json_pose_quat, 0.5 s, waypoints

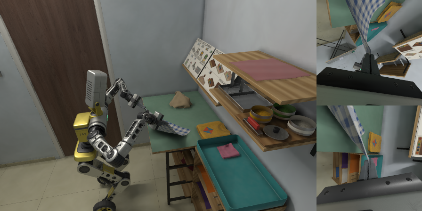R 536 -226 1049, 74 29 -60, 53 29 79, 2. L 407 30 1045, 68 -65 -33, 65 34 67, 2. Base. Camera 345 -1209 1826, 12 84 -53, 98 -17 -5
{"right": {"position": [0.536, -0.226, 1.049], "rotation": [0.265, 0.476, 0.759, 0.357], "gripper": 0.002}, "left": {"position": [0.407, 0.030, 1.045], "rotation": [0.579, 0.572, 0.580, 0.010], "gripper": 0.002}, "base": [0.000, 0.000, 0.000]}

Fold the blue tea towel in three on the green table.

{"right": {"position": [0.479, -0.226, 1.105], "rotation": [0.302, 0.534, 0.710, 0.345], "gripper": 0.000}, "left": {"position": [0.395, 0.050, 1.102], "rotation": [0.574, 0.616, 0.538, -0.050], "gripper": 0.000}}
